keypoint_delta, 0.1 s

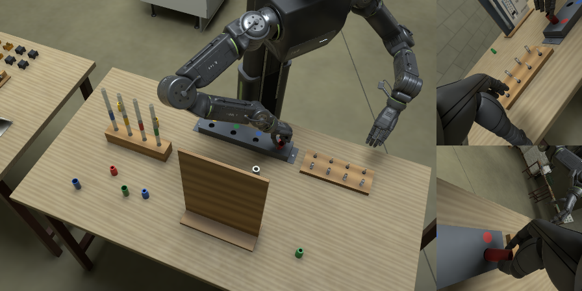R 227 1213 862, 10 97 -24, 92 0 38, 9, tips 13 24 104, 13 53 105, 6 38 53, -8 34 48, -18 34 44. L 559 1175 880, 0 100 0, 61 0 79, 81, tips 13 10 103, 18 -89 104, 3 -90 105, -11 -90 102, -24 -88 86. Base. Camera 1287, 0 82 57, 100 0 0

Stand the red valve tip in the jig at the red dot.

R495508517515491476499492469t501512497i502489496m500500501r500500501l500500500 L500500500 B500500500
